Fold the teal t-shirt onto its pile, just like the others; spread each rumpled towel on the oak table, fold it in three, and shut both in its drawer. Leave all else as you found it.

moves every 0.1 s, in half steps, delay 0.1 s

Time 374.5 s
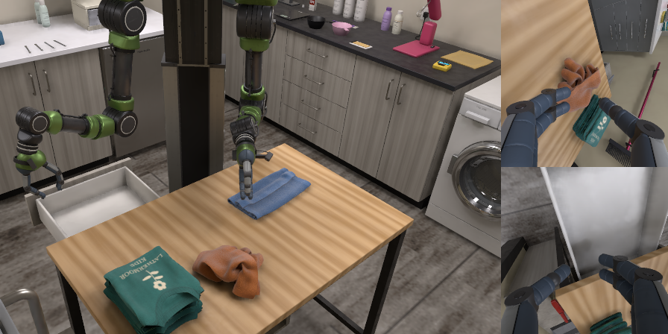C534 R346736556536593499576471558039t500472645i512528647m488527647e386711633 L504714535507568427504427432039t500529646i512473646m488473647e507710672

R592486450498464508500 L496524507528492511500
R596486451498464508500 L493526508530492512500
R600484453498464508500 L493526508530494510500
R605484457498462508500 L491528510533494509500
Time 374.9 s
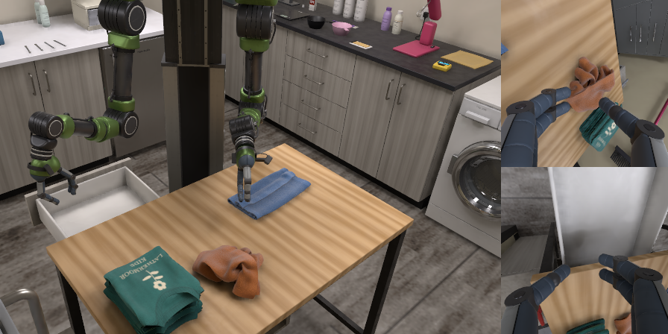C534 R360734548531595505564475572039t500472645i512528647m488527647e388711630 L503719536505579438512438422039t500529646i512473646m488473647e507711667

R610484458498462508500 L488530511533494509500
R617486465498462508500 L487530513535494509500
R620486468499462508500 L486530512537494508500
R624488473499462508500 L485526514537494508500
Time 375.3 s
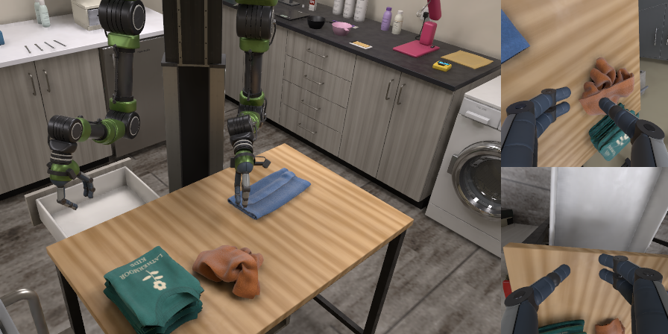C534 R377732541525596511549478584039t500472645i512528647m488527647e390710626 L502724538503589454517454413039t500529646i512473646m488473647e506712660

R629490479501460509500 L482526515540494507500
R633492485502460507500 L482522517540494507500
R635492492501460509500 L479520518540496507500
R638492497501460509500 L478516522541496505500
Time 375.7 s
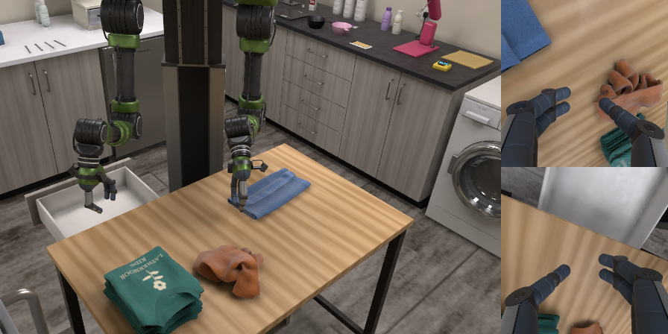C534 R397731537517597516531480593039t500472645i512528647m488527647e394710623 L499728541500596473522474406039t500529646i512473646m488473647e505712651

R640492504501460509500 L477510524543494504500
R637494511501460509500 L477504524541494503500
R634492516501462509500 L477498524539494502500
R622494521501464509500 L480494523537494502500
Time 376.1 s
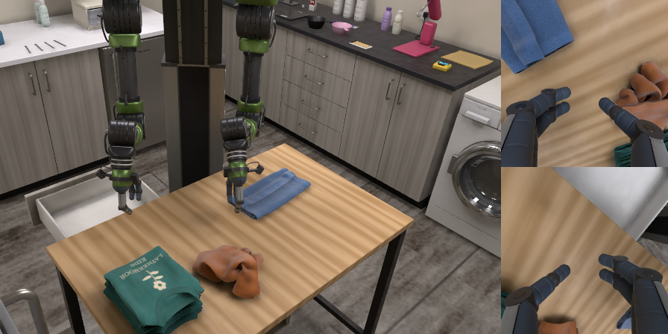C534 R419730537508598519511480597039t500472645i512528647m488527647e400709620 L495731544498600495525496403039t500529646i512473646m488473647e504712642

R610494524499468508500 L482490522533496502500
R591494524500474506500 L486490518529496501500
R571494521501480504500 L489490515523496501500
R548496516501486503500 L490492511515498501500
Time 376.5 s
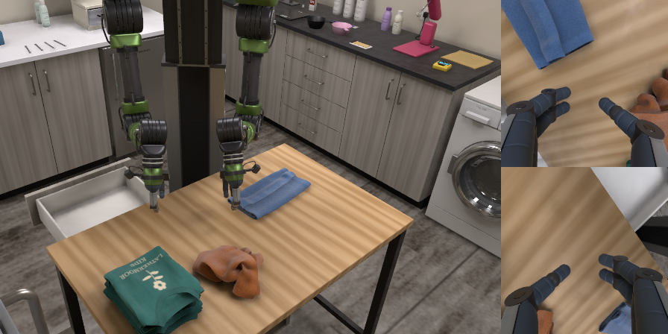C534 R437729540499598520494480598039t500472645i512528647m488527647e406708618 L493730548497599514527514405039t500529646i512473646m488473647e502711633

R527496509
hold
hold
L499498502
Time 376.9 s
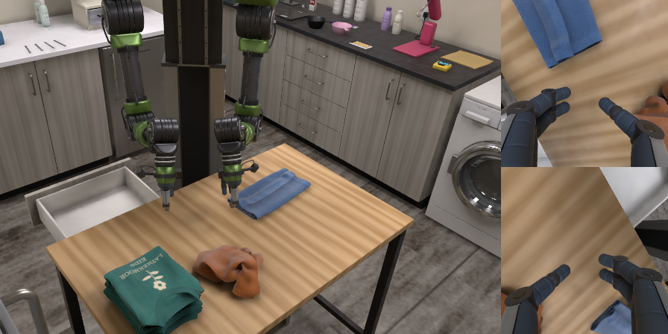C534 R443728541496598521488479597039t500472645i512528647m488527647e409707617 L491729549497598520528520406039t500529646i512473646m488473647e502710630

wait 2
L501498503 B500500504
B500500513
B500500526
B500500539
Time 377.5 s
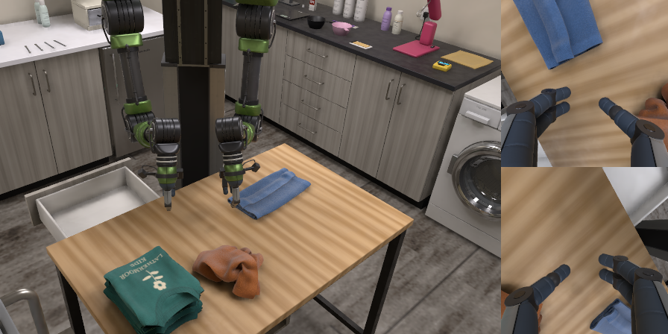C534 R445728541496598521487479597039t500472645i512528647m488527647e409707617 L493729550496598520530520407039t500529646i512473646m488473647e502710631

B500500550
B500500559
B500500567
B500500573
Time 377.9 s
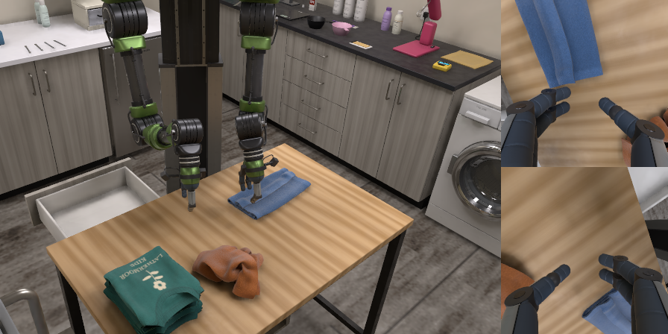C534 R463728542493598520473479594039t500472645i512528647m488527647e417707612 L510729558493598520543521412039t500529646i512473646m488473647e507710639

B500500576
B500500576
B500500575
B500500571
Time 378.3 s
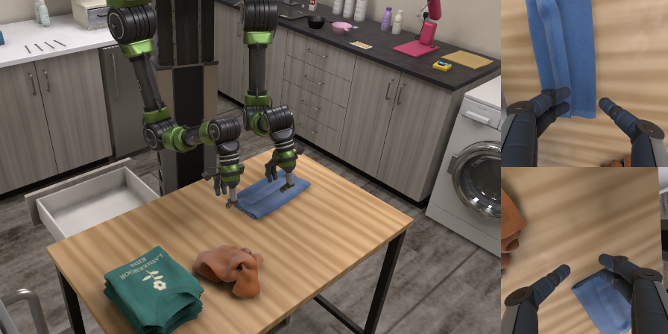C534 R491728548489598518453479586039t500472645i512528647m488527647e431707606 L533729574489598518561521424039t500529646i512473646m488473647e512710653

B500500565
B500500556
B500500546
B500500534
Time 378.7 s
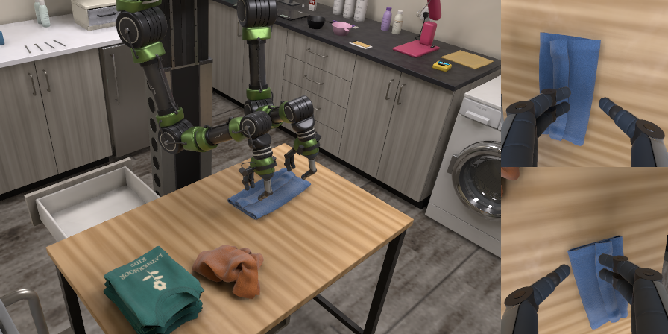C534 R513728559485598515437479575039t500472645i512528647m488527647e443707603 L550729592486598515575521437039t500529646i512473646m488473647e514710665

B500500522
hold
hold
hold
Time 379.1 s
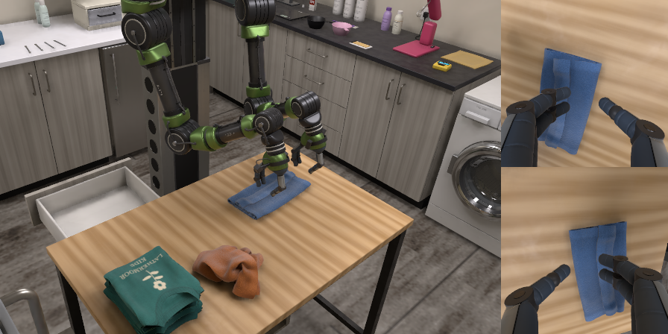C534 R521728564484598514432479570039t500472645i512528647m488527647e448707603 L555729600485598514579520443039t500529646i512473646m488473647e514710670

R497516502 L497514502 B500500501
R497532502 L497530502500502500500
R496548505 L496546505
R495554503 L495552503498504501500
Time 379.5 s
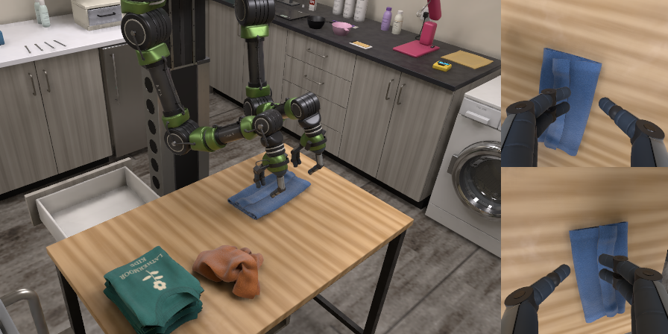C534 R521730564485598514432479570039t500472645i512528647m488527647e447707604 L555731600485598514579521443039t500529646i512473646m488473647e513710671

R493558505 L493556505
R495558503 L493556505500504500500
R495558503 L495554503
R495556503 L495552503500504500500
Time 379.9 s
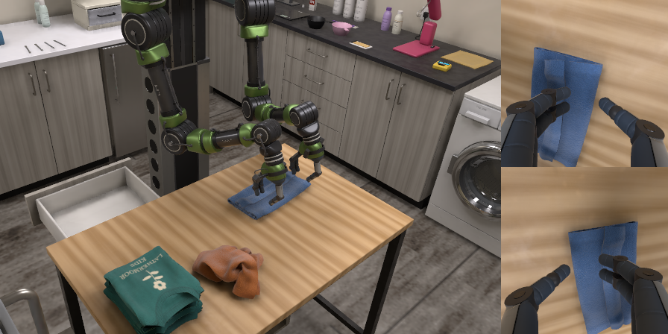C534 R520739564484598514432479570039t500472645i512528647m488527647e444709605 L554740600485598514578521441039t500529646i512473646m488473647e511711674

R495548503 L495546503
R497536502499498498500 L495536503
R497522502 L497522502
hold
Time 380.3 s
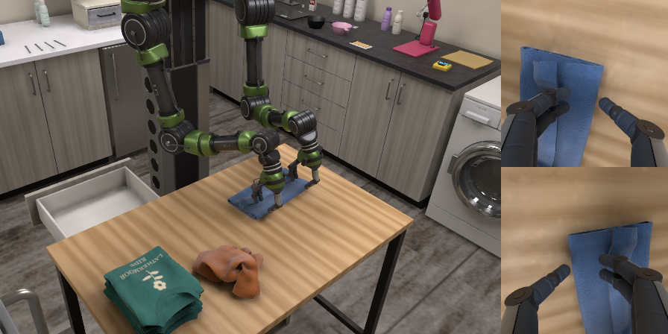C534 R520747564484598514431479570039t500472645i512528647m488527647e441709606 L554747601485598515577521440039t500529646i512473646m488473647e510712677

hold
hold
hold
R498500501 L498500501
R498506501 L498506501
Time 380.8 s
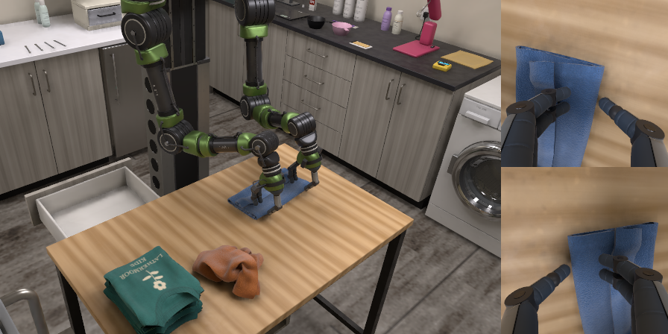C534 R520749565485598514431479569039t500472645i512528647m488527647e441709607 L554749601485598515577521440039t500529646i512473646m488473647e510712677

R498510501 L497514502
R498512501 L497520502
R500510500 L497522502
L498520501
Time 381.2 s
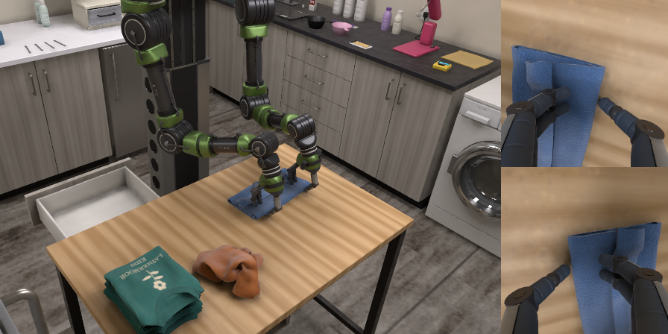C534 R520750565485598514431479569039t500472645i512528647m488527647e440710607 L553751601485598515577521440039t500529646i512473646m488473647e510712678

R500504500 L498518501
R500502500 L498514501
L497510502
L497506502m500501500
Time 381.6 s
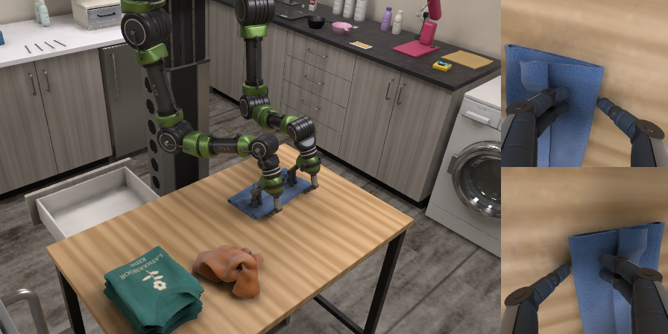C534 R520751565485598514431479569039t500472645i512528647m488527647e440709607 L554753601485598514577520440038t500527645i512472646m488472647e509712678

R500502500 L497504502
L497502502t500502501
hold
hold
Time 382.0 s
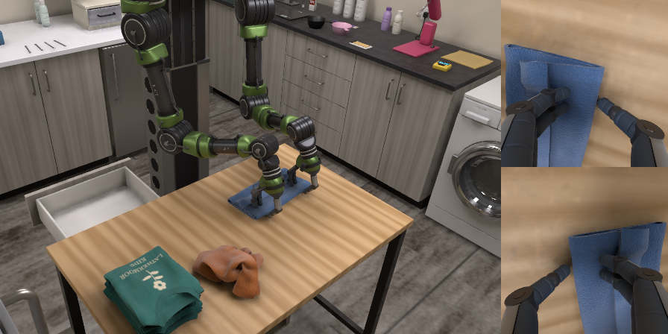C534 R520752564485598514431479569039t500472645i512528647m488527647e441710607 L554753601485598514577520440038t500527645i512472646m488472647e509712678

Rt500504500i500495500m500496500 Lt500498501i500504500m500505500
R498500504t500505500m500495500 Lt500496501i500505500
R496500505t500505500i500495500m500495500 L495502503m500505500
R495500506t500505500i500494500m500495500 L495502506t500495500i500505500m500506500
R493500505t500505500i500494500m500495500 L493502507t500494500i500505500m500506500
